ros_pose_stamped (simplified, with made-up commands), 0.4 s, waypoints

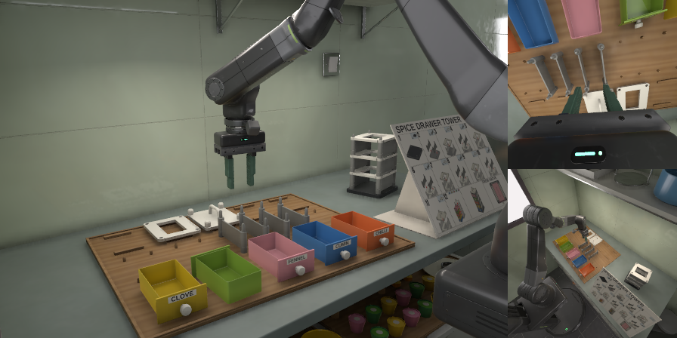R 628 181 154, 4 -1 -100, 18 98 0, 40. Base. Camera -141 702 410, 79 -57 -24, -59 -80 -3
pose: {position: {x: 0.6278, y: 0.1814, z: 0.1538}, orientation: {x: 0.091, y: 0.996, z: -0.003, w: 0.022}}
gripper: {position: 0.0400}
base: {forward: 0.0000, left: 0.0000, turn_left: 0.000}

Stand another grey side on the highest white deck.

pose: {position: {x: 0.6204, y: 0.2172, z: 0.1105}, orientation: {x: 0.043, y: 0.999, z: -0.002, w: -0.001}}
